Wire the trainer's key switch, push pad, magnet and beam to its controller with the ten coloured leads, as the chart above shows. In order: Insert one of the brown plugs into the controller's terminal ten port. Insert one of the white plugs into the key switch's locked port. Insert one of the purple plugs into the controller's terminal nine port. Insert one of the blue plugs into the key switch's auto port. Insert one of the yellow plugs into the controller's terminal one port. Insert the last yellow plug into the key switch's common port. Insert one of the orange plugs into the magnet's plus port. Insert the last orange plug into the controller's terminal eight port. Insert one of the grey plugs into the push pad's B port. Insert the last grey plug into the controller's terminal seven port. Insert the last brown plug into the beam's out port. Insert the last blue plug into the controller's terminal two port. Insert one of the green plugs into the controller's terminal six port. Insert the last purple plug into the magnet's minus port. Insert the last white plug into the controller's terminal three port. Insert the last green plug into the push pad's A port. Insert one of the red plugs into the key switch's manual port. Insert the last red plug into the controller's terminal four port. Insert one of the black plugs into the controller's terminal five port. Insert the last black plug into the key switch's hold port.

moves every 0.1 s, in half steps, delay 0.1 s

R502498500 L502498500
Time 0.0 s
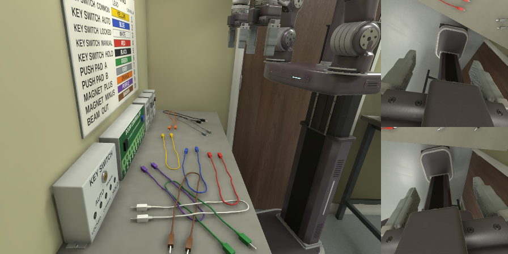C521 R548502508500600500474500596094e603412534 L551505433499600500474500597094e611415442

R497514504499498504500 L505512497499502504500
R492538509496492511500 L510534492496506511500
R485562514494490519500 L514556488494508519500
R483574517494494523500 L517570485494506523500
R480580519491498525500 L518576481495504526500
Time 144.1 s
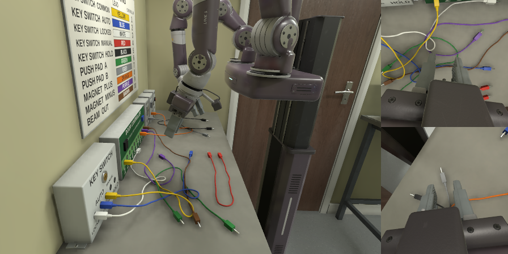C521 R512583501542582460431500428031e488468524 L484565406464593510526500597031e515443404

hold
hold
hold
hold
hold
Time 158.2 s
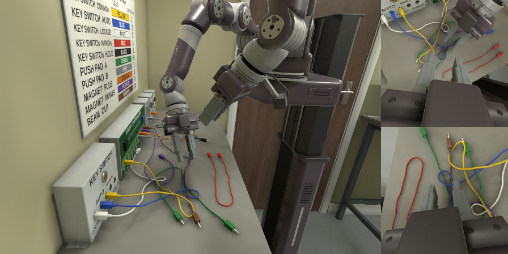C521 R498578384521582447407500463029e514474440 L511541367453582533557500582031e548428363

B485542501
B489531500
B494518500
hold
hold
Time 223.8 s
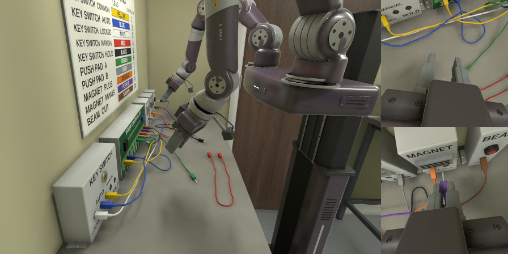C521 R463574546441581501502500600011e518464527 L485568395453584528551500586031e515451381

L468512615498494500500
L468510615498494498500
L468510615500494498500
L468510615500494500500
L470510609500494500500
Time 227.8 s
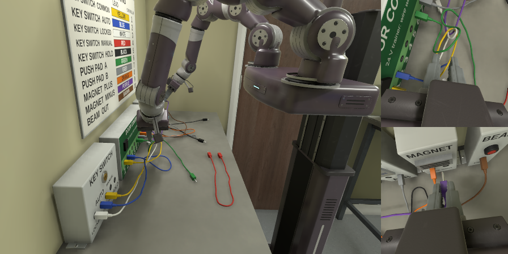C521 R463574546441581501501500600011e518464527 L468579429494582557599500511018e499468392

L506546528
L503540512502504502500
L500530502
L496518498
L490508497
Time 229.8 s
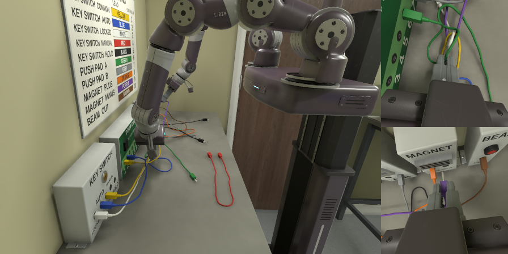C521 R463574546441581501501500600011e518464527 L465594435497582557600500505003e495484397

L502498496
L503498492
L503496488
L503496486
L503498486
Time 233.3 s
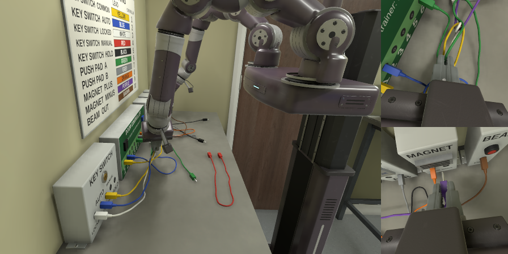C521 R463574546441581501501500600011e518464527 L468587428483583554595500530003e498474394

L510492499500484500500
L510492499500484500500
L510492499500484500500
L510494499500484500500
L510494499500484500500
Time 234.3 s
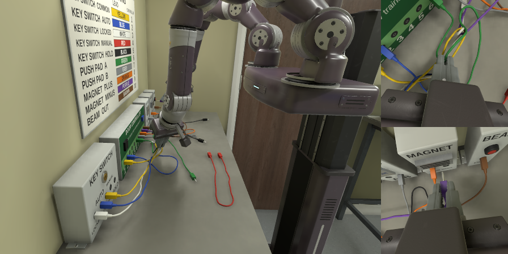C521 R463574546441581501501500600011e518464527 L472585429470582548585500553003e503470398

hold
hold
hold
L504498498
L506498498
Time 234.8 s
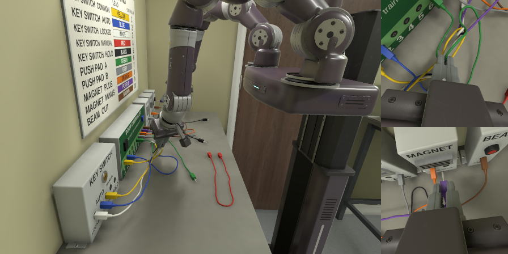C521 R463574546441581501501500600011e518464527 L472585429470582548585500553003e503470398

hold
hold
hold
R507472485500496502500
R510444469500494504500
R513420455500490506500 L502496496
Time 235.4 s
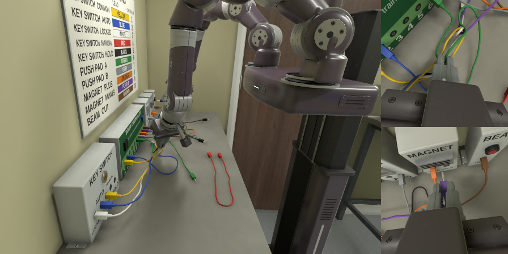C521 R463572545441581500501500600011e519463526 L472585429470582548585500553003e503470398

R514410445498488506500
R514406441498486506500
R511406439498486506500
R511408437496486506500
R511408433496486506500
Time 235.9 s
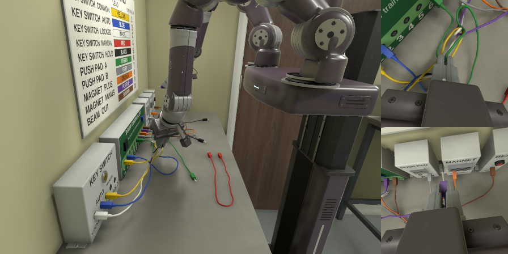C521 R466548530437577494490499600011e528440514 L472585429470582548585499553003e503470398

R509410431498486506500
R509412429498486506500 L504498498
R509414427497486508500
R508414425497484508500
R506416423496484506500
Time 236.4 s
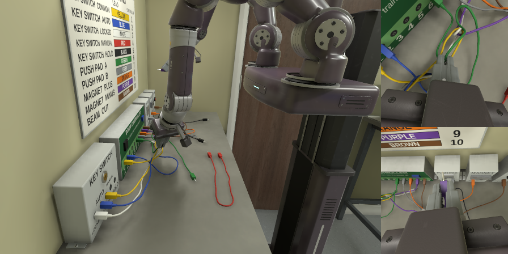C521 R468527515433573487480499598011e538427502 L472585429470582548585499553003e503470398

R506420423496486506500
R505434433496488504500
R504452448498490504500
R504474470
R503488490
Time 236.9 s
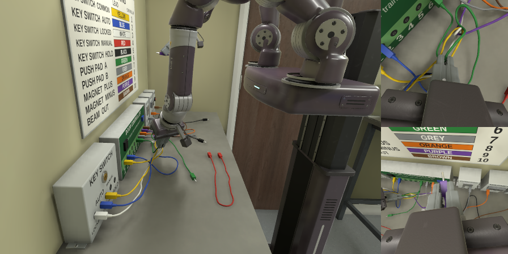C521 R469509497431570479470499595011e551418490 L473585428470582548585499553003e503470398

hold
R502498500
hold
L506498494500498500500
L507498491500496500500
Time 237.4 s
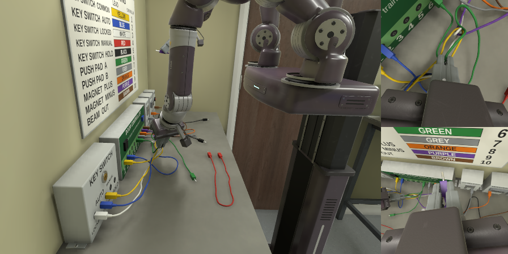C521 R469508496431569478469500595011e551417490 L472585429470582548585500553003e503470398

L509498489500494500500
L509498489498494500500
L509498489498494502500
L509500489500494500500
L509500487500494500500
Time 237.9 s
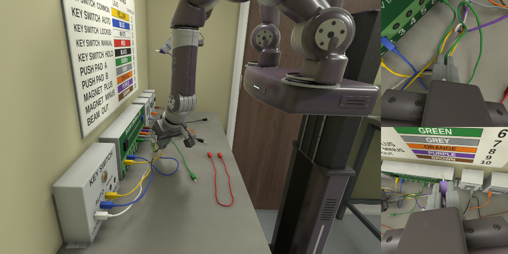C521 R469508496431569478469500595011e551417490 L474585426467583546582500557003e504470397

L511498487500494500500
L509498487
L509498489500496500500
L511500489500494500500
L511500487500494500500
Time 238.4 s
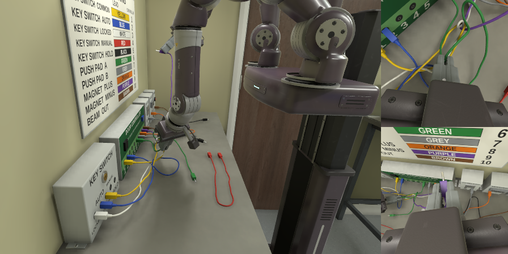C521 R469508496431569478469500595011e551417490 L476585424465582545579500561003e505470396

L511498487498494500500
L509498487498494500500
L511498487500494498500
L511500485500494498500
L511500485500494500500
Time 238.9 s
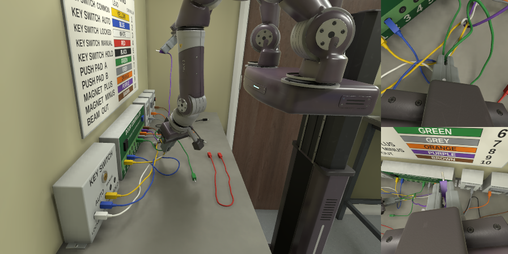C521 R469508496431569478469500595011e551417490 L478585422463582543576500565003e505469395

L511498487498494500500
L511498487498494500500
L511500487
L511500485500496500500
L513498485500494498500
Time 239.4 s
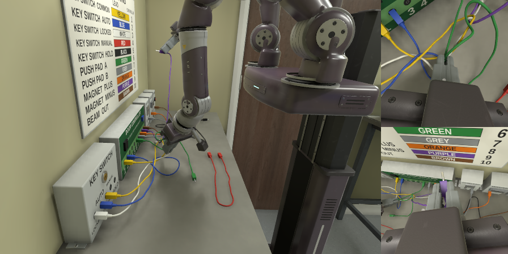C521 R469508496431569478469500595011e551417490 L479586419461582542573500568003e506470394

L513498485498492498500
L502498498500500500500
L502500502500502500500
L504498498
hold
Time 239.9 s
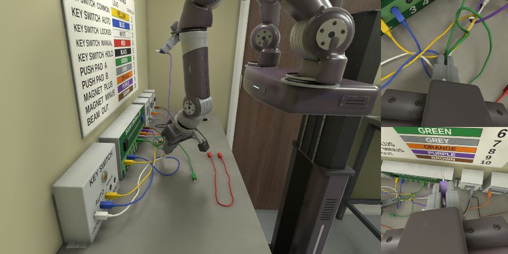C521 R469508496431569478469500595011e551417490 L480586419460582541572500570003e506470394

hold
hold
R517528489502492498500 L504500496498498498500
R534558477502484496500
R544578471502480494500
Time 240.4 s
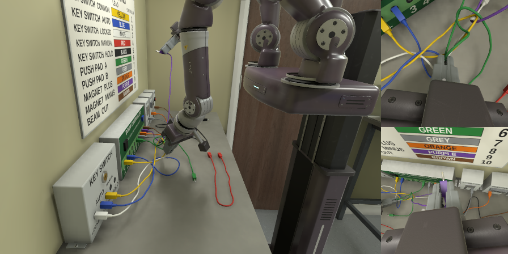C521 R470510496433570477467500594011e550418491 L480586418460582541571500570003e506470394

R548590470504476494500 L506498496
R550592470504476494500 L511500487500502500500
R552594470504476494500 L518504477500506498500
R554594472504476494500 L524506468500508498500
R554594472506474494500 L526508466500508498500
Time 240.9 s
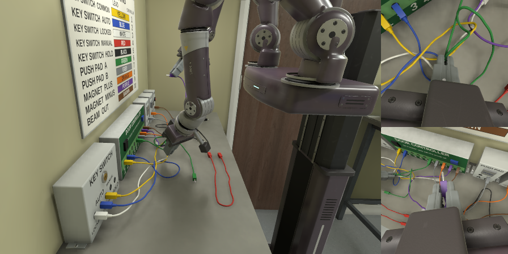C521 R481534489443574465448500586011e538428497 L481586417461582541572500569003e506470392

R554592472506474494500 L529510464498508498500
R554590474508476493500 L533512461498508496500
R554590476508476493500 L531510462498508498500
R554590476508476493500 L533514461498510496500
R550580478506478496500 L535518459498510496500
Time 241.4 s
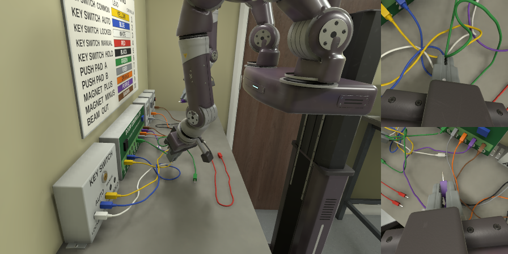C521 R495563482458580456428500570011e522450506 L484589410463581545578501562003e505474382

R543564483506482498500 L539520457498510494500
R529534486 L541520455496510494500
R515508489 L529516460498510498500
R504498498502500500500 L511512483498508500500
L500506500498504498500
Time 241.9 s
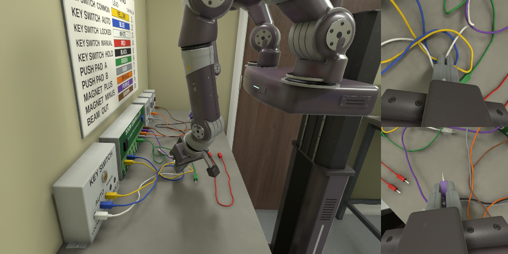C521 R502574478464582455421499562011e519459507 L491595401469582548584500555002e505479373

hold
R498500504
hold
hold
R504496496
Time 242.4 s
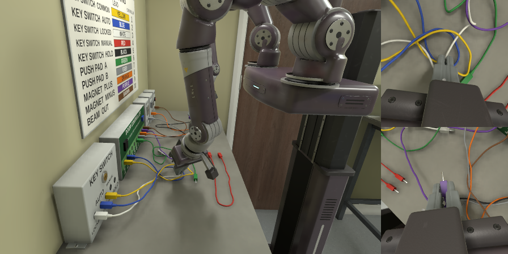C521 R501575480464582455421500562011e519459507 L490595402470583547584500554002e505479373

R504498496
hold
hold
hold
hold
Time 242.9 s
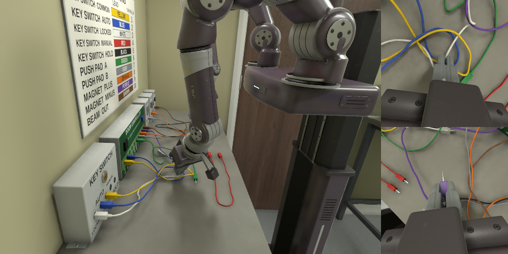C521 R502574479464582455421500562011e519459507 L490595402470583547584500554002e505479373

R497474482500498500500
R489448465500496500500
R484432453500494500500
R482426449500494500500
R480420449498494500500
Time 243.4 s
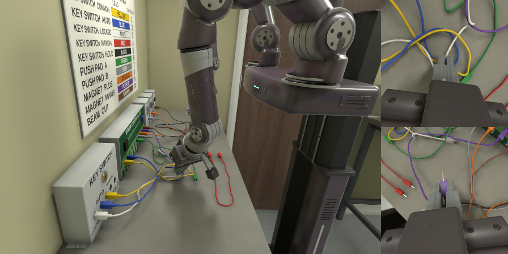C521 R499566473465582455420499560011e521450499 L490595402470583547584500554002e505479373

R478418451498494500500
R479420455498494500500
R479418457498494500500
R477416462498494498500
R475414466498494498500
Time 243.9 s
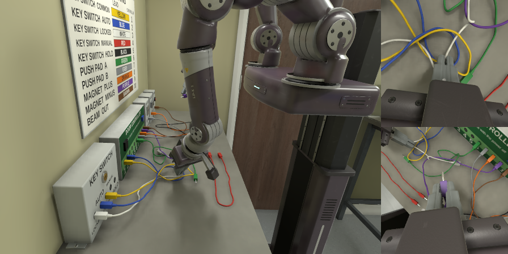C521 R493542460467582453417499556011e533428484 L490595402470583547584500554002e505479373

R476414470
R474414476500496500500
R473410482500496500500
R471412490500496500500
R476424498
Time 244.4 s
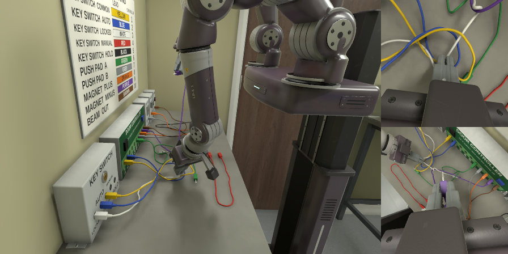C521 R486519453469582452416500554011e547417481 L490595402470583548584500554002e505479373

R480440505
R488464507
hold
R502498500
hold
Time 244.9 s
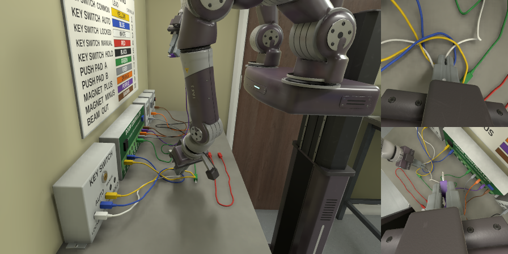C521 R482509454469582452415500553011e550416481 L490595402470583547584500554002e505479373

hold
hold
R502500502
hold
hold
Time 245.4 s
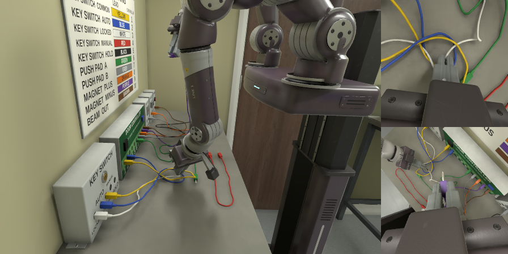C521 R482509454469582451415500553011e550416481 L490595402470583547584500554002e505479373

R502498502
hold
hold
R498510532500508500500 L507492487500504502500
R497524566500516500500 L510488473500506502500
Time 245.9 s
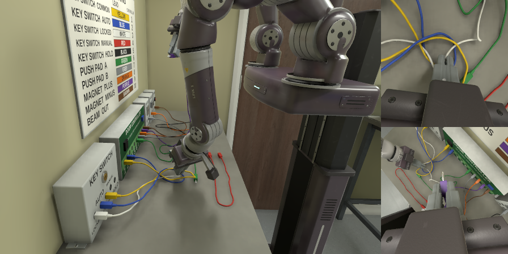C521 R482510455469582452416500554011e550416482 L490595402470583547584500554002e505479372

R495534591500524500500 L513490465500508500500
R494540605500528500500 L513494465500510500500
R492544609500530500500 L513498465500510500500
R492548609502530500500 L512500467500510500518
R492552607502532500500 L508500479
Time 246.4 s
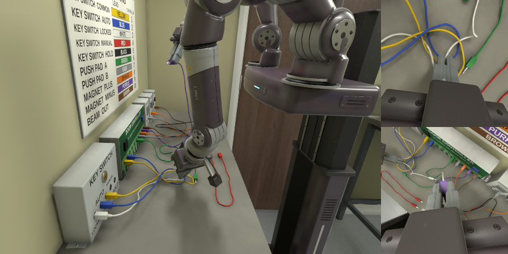C521 R480520480459581458430501571011e543420492 L493594392474583550589500547005e507478361

R492556607502534500500 L504494494
R490558605502534502500 L501466510
R492562603502534502500 L498438522500500498503
R491566601502534500500 L493434545500502500500
R491572597502536500500 L489446567
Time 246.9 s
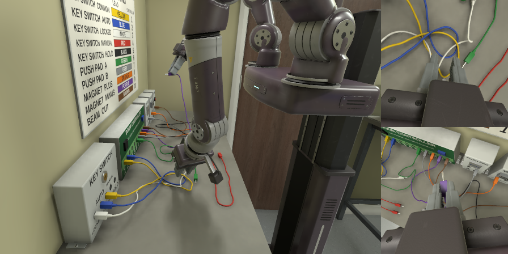C521 R477533504450581470450501587011e535427504 L493588393475583550589500545023e508471363

R489576591502536502500 L486470583500504500500
R488582587504538502500 L485490591500504498505
R486584585504538500500 L483504596
R482584582502536500500 L485510591502502500500
R472582576502532502500 L488520583502504502500
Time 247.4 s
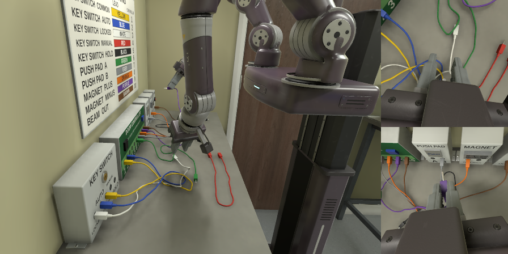C521 R473557531443581489483501598011e525448522 L489581417477583550590500543028e506465389

R465578569504528502500 L489524569
R460564555502520500500 L493518541
R459546537502512500500 L497506514500500500503
R473522518
hold
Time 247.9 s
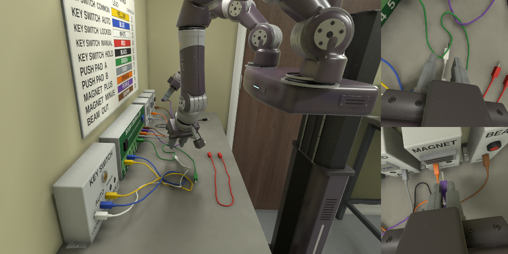C521 R464573545442581499500501600011e518463527 L486585430477583551591500541031e505469398

R500496498
hold
hold
hold
L502498498
